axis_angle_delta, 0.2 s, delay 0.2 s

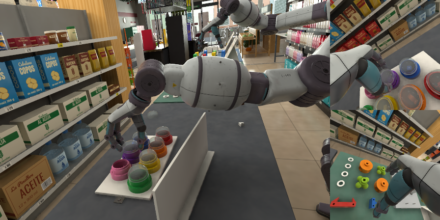R 763 58 272, 0 0 -100, 100 0 0, 119, tips 21 -14 152, 30 130 154, 6 130 155. L 666 914 65, 0 0 -100, -94 -34 0, 47, tips 22 -24 153, 30 -92 155, 5 -90 154. Base. Camera 179 1320 402, 58 -73 -35, -80 -58 -12

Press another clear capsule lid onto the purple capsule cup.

right position: 0.1 0.0 -0.1; thumb: 0.0 0.0 0.0
left position: 0.1 0.0 -0.5; gripper: 3.3; thumb: 0.0 0.1 0.0; index: 0.0 0.1 0.0; middle: 0.0 0.1 0.0
base: 0.0 0.0 0.0
